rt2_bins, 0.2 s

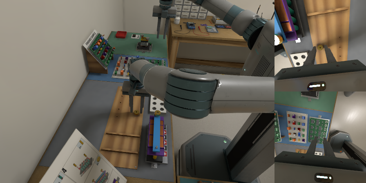R 557 -318 234, 1 1 -100, -100 -7 -1, 28. L 625 126 30, 0 0 -100, 100 7 0, 37. Base. Camera 539 695 669, 11 -74 -67, -98 -17 3

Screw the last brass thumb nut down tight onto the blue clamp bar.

0 128 128 128 128 128 128 200 128 128 122 128 128 128 181 128 128 128
